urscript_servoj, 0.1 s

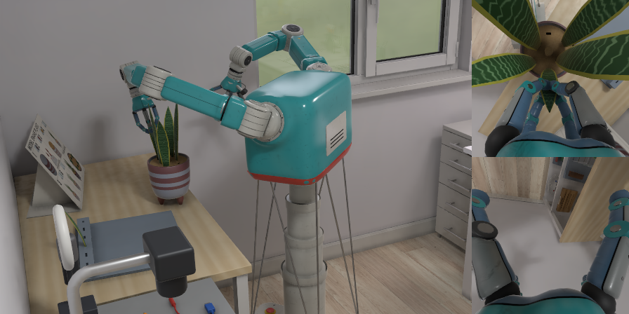R joints 102 71 -81 129 89 -73 64, 418 -195 256, 35 9 -93, 89 27 37, 126, tips 0 -94 107, 94 0 109, 0 95 109, -95 0 109. L joints 109 42 -98 66 127 -101 -8, 496 194 269, -32 6 -94, -61 75 26, 0, tips 0 5 122, 6 0 122, 0 -8 123, -8 0 123. Torso joints 435. Base. Camera -779 1820 920, 47 -81 -35, -88 -48 -5
servoj([1.7743, 1.2460, -1.4215, 2.2505, 1.5593, -1.2763, 1.1252]) # right
rq_move(0) # right
set_thumb([0.000, -0.094, 0.107]) # right
set_index([0.094, 0.000, 0.109]) # right
set_middle([0.000, 0.095, 0.109]) # right
set_ring([-0.095, 0.000, 0.109]) # right
servoj([1.8948, 0.7371, -1.7164, 1.1516, 2.2162, -1.7578, -0.1427]) # left
rq_move(254) # left
set_thumb([0.000, 0.005, 0.122]) # left
set_index([0.006, 0.000, 0.122]) # left
set_middle([0.000, -0.008, 0.123]) # left
set_ring([-0.008, 0.000, 0.123]) # left
set_torso([0.435])
set_base([0.000, 0.000, 0.0000])

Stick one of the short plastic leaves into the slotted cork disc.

set_thumb([0.000, -0.095, 0.108]) # right
set_index([0.095, 0.000, 0.108]) # right
set_ring([-0.095, 0.000, 0.108]) # right
servoj([1.8860, 0.7390, -1.7161, 1.1615, 2.2109, -1.7466, -0.1387]) # left
rq_move(255) # left
set_thumb([-0.001, -0.014, 0.108]) # left
set_index([-0.016, 0.000, 0.106]) # left
set_middle([-0.001, 0.010, 0.112]) # left
set_ring([0.011, -0.002, 0.110]) # left
